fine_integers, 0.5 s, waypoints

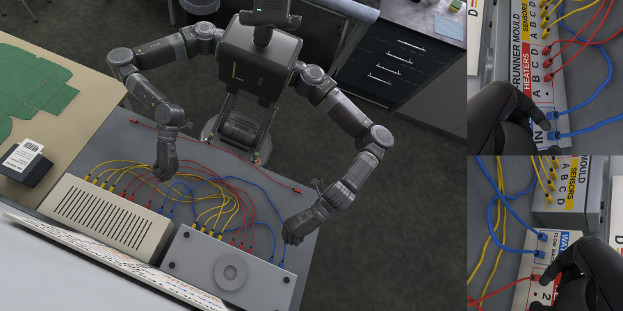R 611 -137 106, 57 -38 -73, 54 84 -2, 10, tips 15 29 124, 15 65 126, 7 43 71, -10 40 62, -21 39 57. L 625 372 106, 49 27 -83, -51 86 -3, 10, tips 16 -29 124, 15 -65 126, 7 -44 70, -10 -40 63, -22 -40 57. Base. Camera 819 133 951, -42 -6 -90, -39 91 12
61110,-13746,10568,6743,23107,-2920,1032,1475,2889,12397,1536,6513,12570,677,4330,7051,-981,3972,6184,-2138,3936,5694,62462,37241,10580,-6849,24649,1741,1032,1554,-2902,12395,1493,-6467,12566,667,-4400,6968,-969,-4022,6333,-2172,-3987,5651,0,0,0

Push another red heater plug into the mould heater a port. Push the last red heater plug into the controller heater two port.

49007,-30351,8898,11841,21123,-5193,1040,1496,2921,12397,1571,6408,12570,575,4356,7399,-980,4023,6589,-2094,3895,5975,46981,35594,8540,-13268,21590,4762,1061,1541,-2863,12394,1473,-6444,12558,623,-4404,7367,-970,-4032,6522,-2168,-3967,5901,5,1,1
